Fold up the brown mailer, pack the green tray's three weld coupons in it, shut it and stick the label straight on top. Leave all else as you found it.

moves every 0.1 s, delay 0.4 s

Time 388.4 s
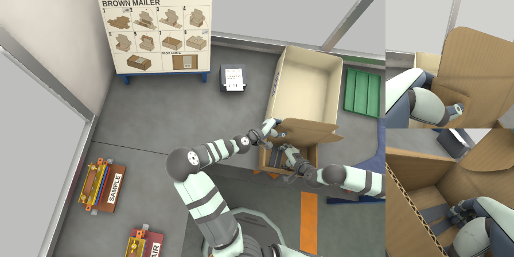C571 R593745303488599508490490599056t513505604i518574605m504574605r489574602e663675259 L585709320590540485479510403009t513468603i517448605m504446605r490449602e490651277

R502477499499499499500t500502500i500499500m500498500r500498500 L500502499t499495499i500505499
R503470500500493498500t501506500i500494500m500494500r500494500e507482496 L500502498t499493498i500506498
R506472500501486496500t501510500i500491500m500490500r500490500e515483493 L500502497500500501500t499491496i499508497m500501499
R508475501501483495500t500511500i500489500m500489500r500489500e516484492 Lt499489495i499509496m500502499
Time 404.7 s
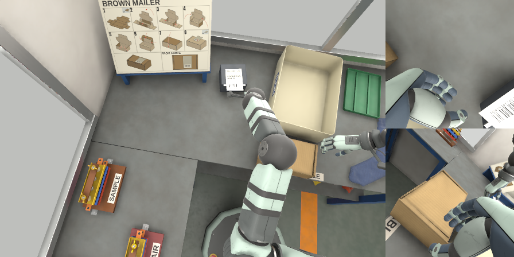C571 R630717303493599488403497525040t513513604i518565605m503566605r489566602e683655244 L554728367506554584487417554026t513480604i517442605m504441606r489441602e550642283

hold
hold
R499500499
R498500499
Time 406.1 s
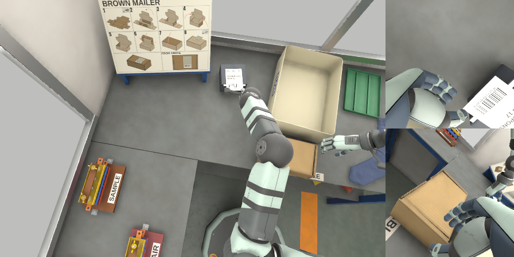C571 R629717303493599488403496525040t513513604i518565605m503566605r489566602e683656244 L549730372508550586490414551024t513479604i517442605m504442605r489442602e547646285

hold
hold
Lt500499500m500502500r500502500
Lt500495500i500504500m500505500r500506500
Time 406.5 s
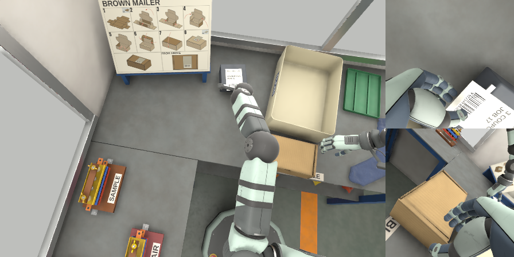C571 R629717303493599488403497525040t513513604i518565605m503566605r489566602e683655244 L545732378508550586490414551024t513479604i517442605m504443605r489442602e542652288

Lm500505500
Lt499496500i500504500m500505500r500506500
Lt499496500i500504500m500505500r500506500
Lt500496500i500504500m500505500r500506500
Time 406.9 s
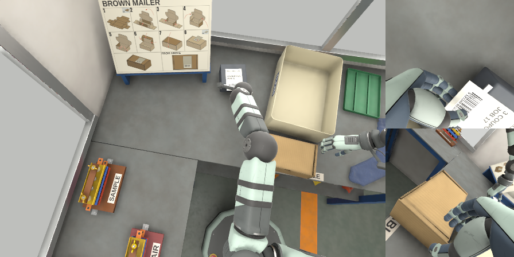C571 R629717303493599488403497525040t513513604i518565605m503566605r489566602e683655244 L545732378508550586490414551021t513477604i517443605m504445605r489444602e542652288

Lt500496500i500504500m500505500r500506500
Lt500496500i500504500m500506500r500506500
Lt500496500i500504500m500506500
Lt500495500i500504500
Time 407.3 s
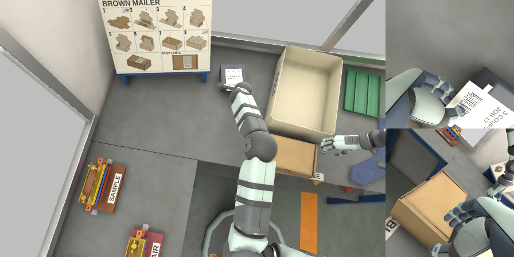C571 R629717303493599488403497525040t513513604i518565605m503566605r489566602e683655244 L545732378508550586490414551010t512472604i517449605m504451606r489452603e542652288

Lt500500499i500505500m500501499
Li500505500
Lt500494498i500501499m500504498r500503500
Lt501488497i500502498r500504500
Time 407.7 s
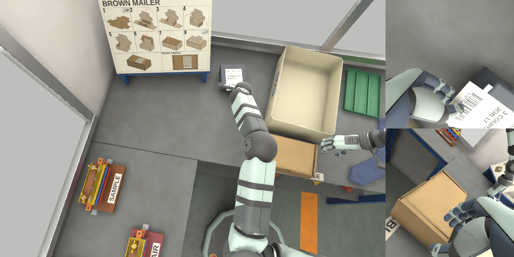C571 R629717303493599488403497525040t513513604i518565605m503566605r489566602e683655244 L545732378508550586490414551001t513469605i517453605m504456606r489458603e542652288

Lt502484495i500504497m500506498
Li500505497
Lm501507496
hold
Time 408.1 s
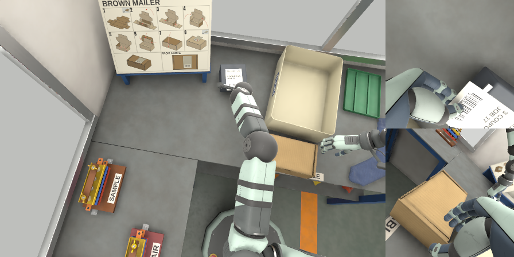C571 R629717303493599488403497525040t513513604i518565605m503566605r489566602e683655244 L545732378508550586490414551000t512467604i517457605m503456606r489460603e542652288

Li499506498
hold
hold
hold
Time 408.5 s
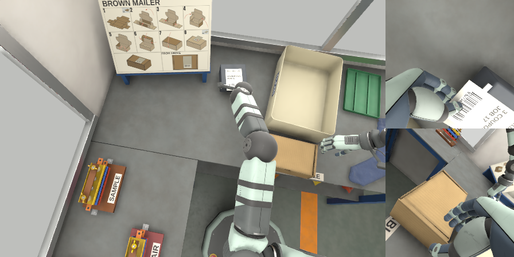C571 R629717303493599488403497525040t513513604i518565605m503566605r489566602e683655244 L545731378508550586490414550000t513466604i518456604m504456606r489462603e542652288

L500498498
L500494498
L500487497
L503476495
L507466491e502477492
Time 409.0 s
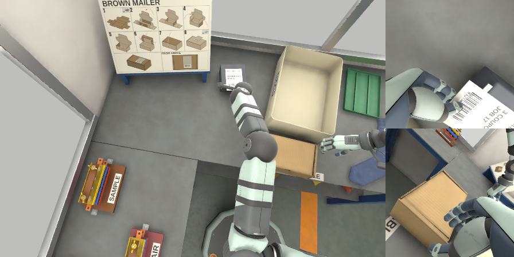C571 R629717303493599488403497525040t513513604i518565605m503566605r489566602e683655244 L545732378508550586490414550000t513466604i517457604m504456606r489462603e542652288

L513459488
L517461486t500492497i500503498m500504498
L513476490
hold
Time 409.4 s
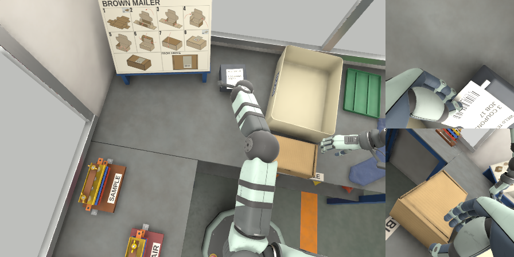C571 R629717303493599488403497525040t513513604i518565605m503566605r489566602e683656244 L546724377508550586490414551000t513466604i517457604m504458605r489462603e543644286

L499500499m500504499
hold
hold
Le495501502
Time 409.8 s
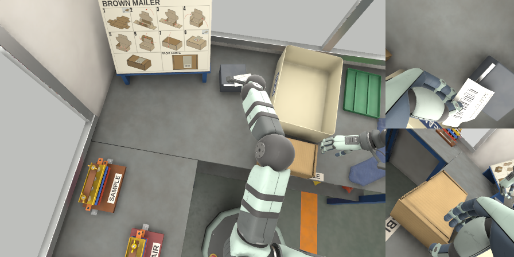C571 R630717303493599488403496525040t513513604i518565605m503566605r489566602e683656244 L552711372508550586490414550000t513465604i518456604m504458605r489462603e547636281

hold
L501497496e496498500
L507488484500496501500
L514477470500492501500
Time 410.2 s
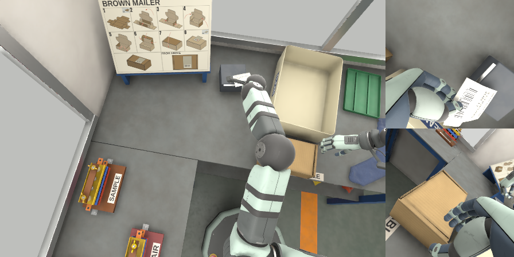C571 R629717303493599488403497525040t513513604i518565605m503566605r489566602e683656244 L551712373508550586490414551000t513465604i518456604m503458606r489462603e546635281

L518471463500491501500
L518471462500491501500
L518474461500491501500e517475468
L519478461499491501500e516478467
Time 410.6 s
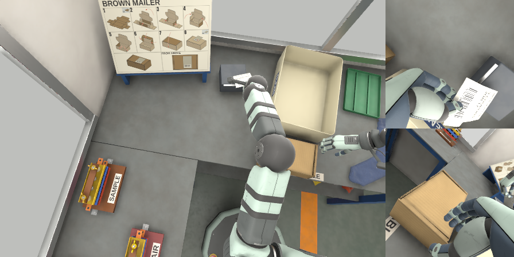C571 R629717303493599487403497525040t513513604i518565605m503566605r489566602e683656244 L553709368505550586489414550000t513465604i518456604m503458606r489462603e549628275

L521485461499491501500e510482470
L524491460500491500500e503484474
L525495458500491500500e498486478
L525497458500492500500e496488483
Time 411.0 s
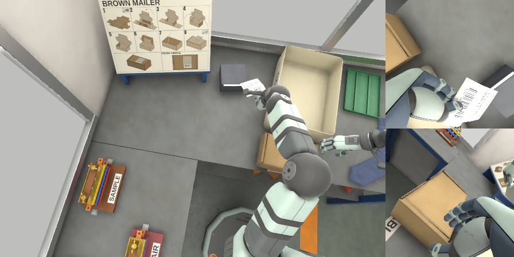C571 R630717303493599488403496525040t513513604i518565605m503566605r489566602e683655244 L561697352492550586484414548000t513465604i518456604m503458606r489462603e558616260

L525499458499500500500e490488487
L524500459499509500500e484488490
L523500459500514500500e482489491
L522499459500516500500e487491489
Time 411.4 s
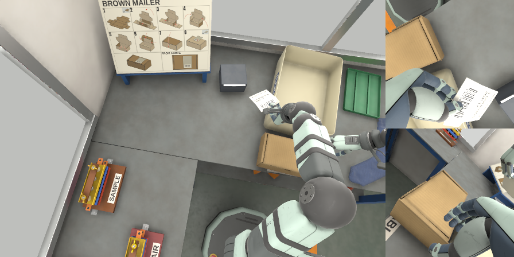C571 R629717303493599488403496525040t513513604i518565605m503566605r489566602e683655244 L571693334480550584478414546000t513465604i518456604m503458606r489462603e557609249

L523502460500517500500e489494492
L523508462500517499500t499492497i499505499m500504497e494497495
L521517469500517499500e500501503
L519525476500517500500e504506515
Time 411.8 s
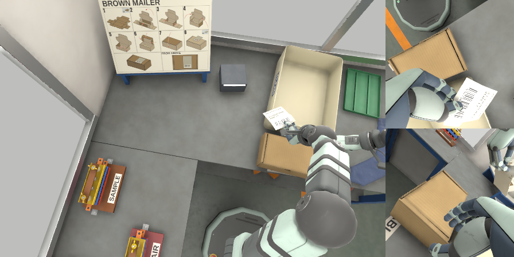C571 R629717303493599488403496525040t513513604i518565605m503566605r489566602e683655244 L583693317492550586485414549000t513465604i518456604m503458606r489462603e551603243

L518532481500518500500e509511521
L516533485500517500500e514513519
L509522490500510500500
hold
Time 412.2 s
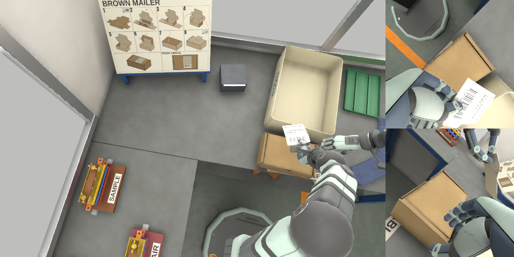C571 R629717303493599488403496525040t513513604i518565605m503566605r489566602e683655244 L594700301517550585499414551000t513466604i517456605m503458605r489462603e550603244

hold
hold
hold
hold
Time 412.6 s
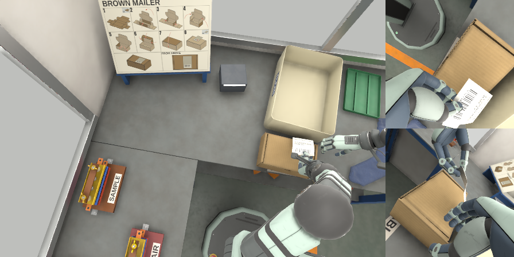C571 R630717303493599488403496525040t513513604i518565605m503566605r489566602e683655244 L600709297530550581507414550000t513466604i517456605m503458605r489462603e554607248

hold
hold
hold
Lt498491497i500505498m501503499
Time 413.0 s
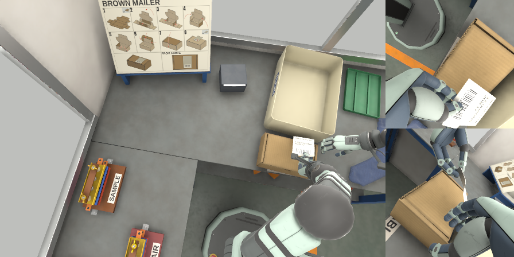C571 R629717303493599488403496525040t513513604i518565605m503566605r489566602e683655244 L599709296530550581507414550000t513466604i517456605m503458605r489462603e554607248

hold
hold
L498501498501501504500
L497503497502501508500e511504499
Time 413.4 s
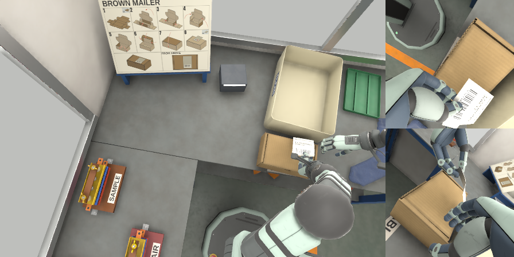C571 R629717303493599488403496525040t513513604i518565605m503566605r489566602e683655244 L599709296530550581507414550000t513466604i517456605m503458605r489462603e554607248

L497503496502500510500e510506503
L497503496502499510500e509507506
L497503497503500509500e510508506
L497503497503500509500e510508505
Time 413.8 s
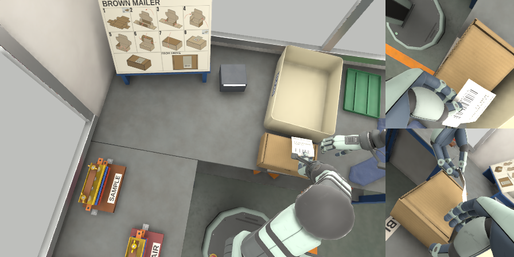C571 R629717303493599488403496525040t513513604i518565605m503566605r489566602e683655244 L599710296529550582511414549000t512466604i517456605m504458605r489462603e556607247

hold
L498501498
hold
L498500499500500500500
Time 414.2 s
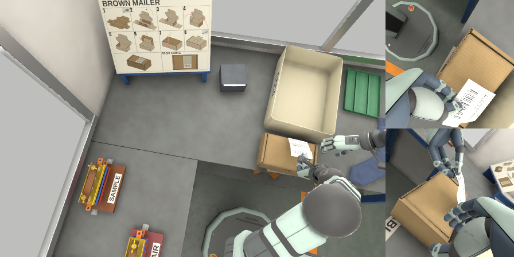C571 R630717303493599488403496525040t513513604i518565605m503566605r489566602e683656244 L598711295522551583523414546000t512466604i517456605m504458605r489462603e560610249

L499500499
L501502499e502504506
L502505499e503506510
L502507499e503508511
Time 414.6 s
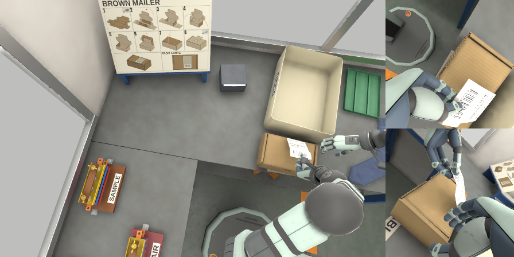C571 R629717303493599488403496525040t513513604i518565605m503566605r489566602e683656244 L598712295520551584526415545000t512466604i517456605m504458605r489462603e560611249

L501508499e503508510
L500509498e504508508
R496499500 L499511496
R483501506 L498512494
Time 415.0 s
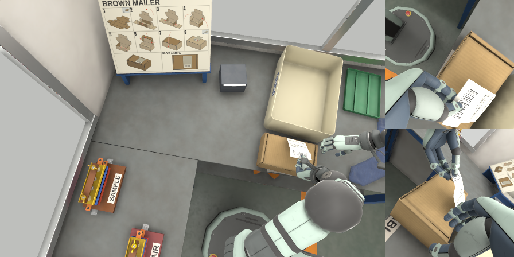C571 R630717303493599488403496525040t513513604i518565605m503566605r489566602e683655244 L598713295519551584526415546000t512466604i517456605m504458605r489462603e561612252

R469503512 L497512493
R462503515 L497513494e505510510
R461503516e471507523 L497514495e503513516
R461503516e468507522 L497514495e503513514
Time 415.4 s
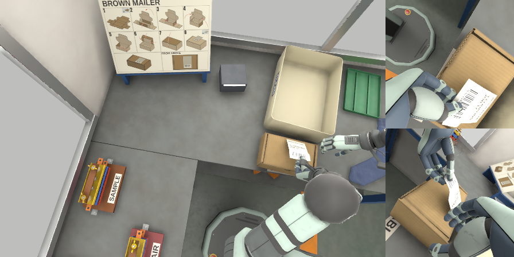C571 R627717304493599488403496525040t513513604i518565605m503566605r489566602e681656245 L599719293520551584526415545000t512466604i517456605m504458605r489462603e564615254

R464503514500499500500e469505519 L498512496e503513512
R478502508 L499507496e502509509
R492500502
hold
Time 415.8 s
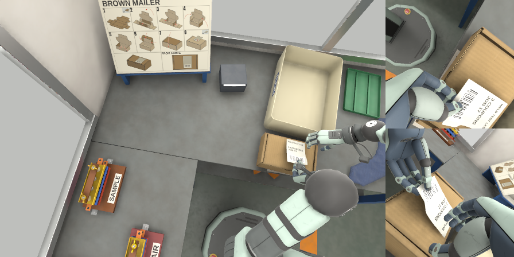C571 R612719310493599487403497525040t513513604i518565605m503566605r489566602e670658255 L598724292520551584526415546000t512466604i517456605m504458605r489462603e565620259

hold
hold
hold
R494514501
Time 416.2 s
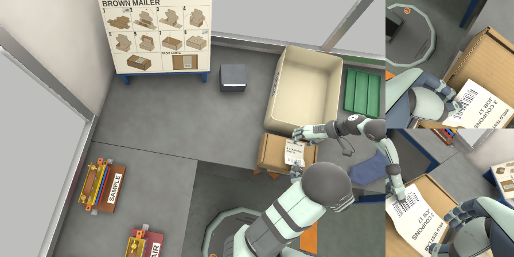C571 R605720313493599487403497524040t513513604i518565605m503566605r489566602e664658257 L598727291520551584526415545000t512466604i517456605m504458605r489462603e566622261

R490527503 L499499500t500494498i500504498m500502499
R492524501 L500498501t500498500i500501500m500501500
R497512498 L500496501500500499500t500501500i500499500m500499500
R498505491 L500495501500500498500r500499500
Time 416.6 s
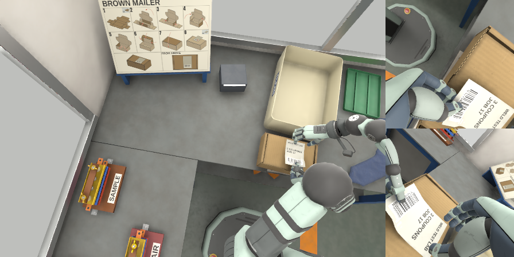C571 R605720314493599487403496524040t513513604i518565605m503566605r489566602e664659258 L598727291520551584526415545000t512466604i517456605m504458605r489462603e566622261

R497505486 L501495501i500499500m500499500r500498500
R498505489 L501496502499500499500t500501500i500498500m500499500
R499505494t503500501m500502501 L501495502499500498500t500503500i500496500m500497500r500496500
L500495502t500507500i500492500m500492500r500491500
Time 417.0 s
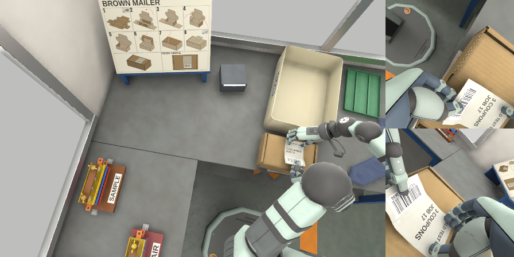C571 R602728313493599488403496524040t511513604i518565605m503565605r489566602e663663259 L598725291520551584525414546000t513467605i517456605m504456606r489462603e565621261

L500495501500500499500t500510500i500487500m500489500r500487501
Rt504499501 L500495501500500498500t500511500i500483500m500487499r500487500
L499496502t500512500i500481499m500488499r500486499
Rm501502501 L499496502500500499500t500512500i500480499m500488500r500486499
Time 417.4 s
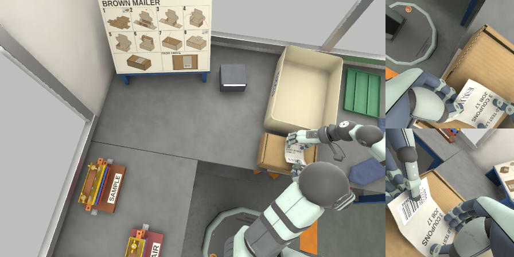C571 R601728311493599488403496524039t511513604i518565605m503565605r489566602e665663258 L599724292521551583523414546003t513469605i517453605m504454606r489458602e563620262

Rt504499500m501503501 L499495502499500499500t500512500i500485499m500486499
Rt504499500 L499495502499500498500t500512500i500494501m500484499r500487500
Rt504498500 L499496502t500511500i500497501m500483498r500487500
Rt504498500 L499496501500500499500t500511500i500496501m500483498r500486500
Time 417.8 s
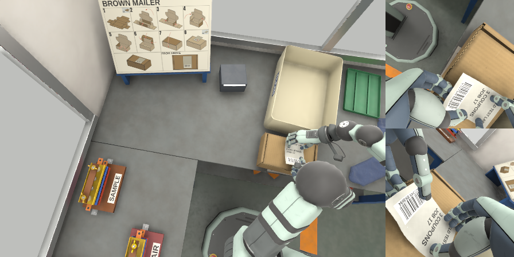C571 R601727311493599488403496524039t511514605i518565605m503565605r489566602e664663258 L599722293522551583521414546038t512484605i517430604m503437605r489439602e561619262

Rm500503501 L500495501500500498500t500511500i501493501m500486499r500489500
Rm499503501 L500495501t500507500i501493501m500495501
L500495501500500499500i500495500m500500501
L500495503500500498500i500499500m500505502
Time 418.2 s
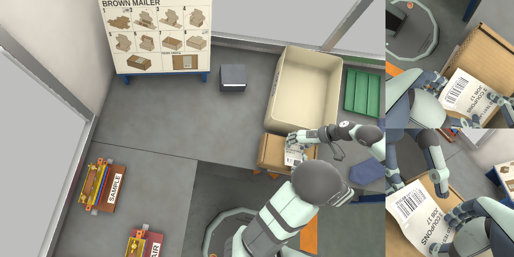C571 R601728312493599488403496524039t513513604i518565605m504565605r489566602e665663258 L599720294523551583520414547067t512498605i517421605m503417604r489423602e558618262

L500496503m500505501
Rt501499500m500504501 L499497502499500499500i500501501
L498498500499501499500
L493499491500507499500i500502500
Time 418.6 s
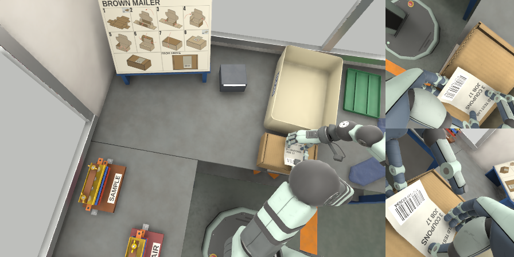C571 R601728311493599488403496524040t514513604i518565605m503565605r489566602e665663258 L599718294524551583518414547080t512505605i518413605m503412604r489417602e556617262

Rt500500501 L484499483500513499500
L472498487500507499500i500502500
R499504495t499500500 L461496498500497500500e471494503
R497500487 L457493512500492500500
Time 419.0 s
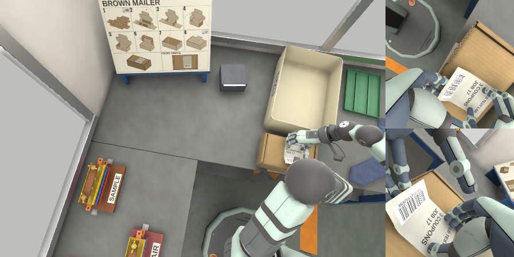C571 R601728311493599488403496524040t515512604i518565605m503565605r489566602e665663258 L599717295527551582517414548078t512505605i518414605m503416605r489417602e553615262

R495496480 L457490523500491500500
R496499482 L459486527500491500500
R498504488t499500500m500498500 L461482529500490501500
R498506494 L463479529500490501500
